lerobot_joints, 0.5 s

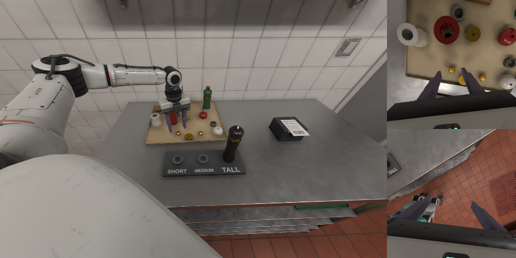R joints -21 126 41 98 -55 98 -150, 396 -351 324, 0 0 -100, 0 -100 0, 128. L joints 99 62 -109 88 95 -79 -96, 486 401 56, 0 0 -100, 86 -51 0, 64. Torso joints 389. Base. Head 36 43. Camera 137 48 504, 59 43 -68, 59 -81 0
{"right_j1.pos": -20.9, "right_j2.pos": 125.7, "right_j3.pos": 41.0, "right_j4.pos": 98.3, "right_j5.pos": -54.6, "right_j6.pos": 98.4, "right_j7.pos": -149.8, "right_grip.pos": 100, "left_j1.pos": 98.9, "left_j2.pos": 62.2, "left_j3.pos": -109.4, "left_j4.pos": 88.0, "left_j5.pos": 94.7, "left_j6.pos": -78.6, "left_j7.pos": -95.9, "left_grip.pos": 50, "t1.pos": 389.4, "forward.pos": 0.0, "left.pos": 0.0, "turn_left.pos": 0.0, "pan.pos": 35.8, "tilt.pos": 43.1}

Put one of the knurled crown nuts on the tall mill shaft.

{"right_j1.pos": -20.9, "right_j2.pos": 125.7, "right_j3.pos": 41.0, "right_j4.pos": 98.4, "right_j5.pos": -54.6, "right_j6.pos": 98.4, "right_j7.pos": -149.8, "right_grip.pos": 100, "left_j1.pos": 94.5, "left_j2.pos": 61.3, "left_j3.pos": -109.8, "left_j4.pos": 86.8, "left_j5.pos": 93.2, "left_j6.pos": -74.3, "left_j7.pos": -95.9, "left_grip.pos": 30, "t1.pos": 389.4, "forward.pos": 0.0, "left.pos": 0.0, "turn_left.pos": 0.0, "pan.pos": 35.8, "tilt.pos": 43.1}
